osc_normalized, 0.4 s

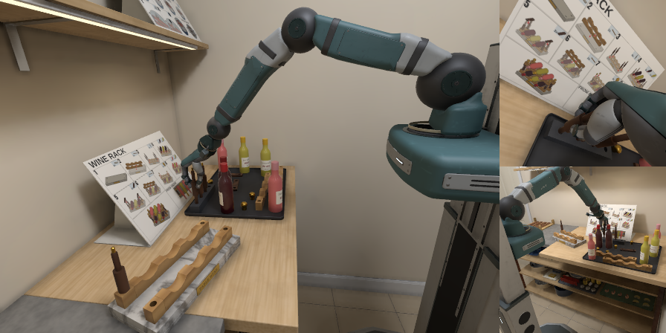R 745 -72 110, 0 0 -100, 99 -13 0, 15, tips 15 31 124, 21 61 125, 4 61 125. Base. Camera 306 652 462, 28 -90 -34, -96 -28 -4

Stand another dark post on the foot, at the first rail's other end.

[-0.165, 0.242, 0.368, -0.004, -0.007, 0.096, 1.00, 0.000, 0.000, 0.000, 0.000, 0.000, 0.000, 0.000, 0.000, 0.000, 0.000, 0.000, 0.000]
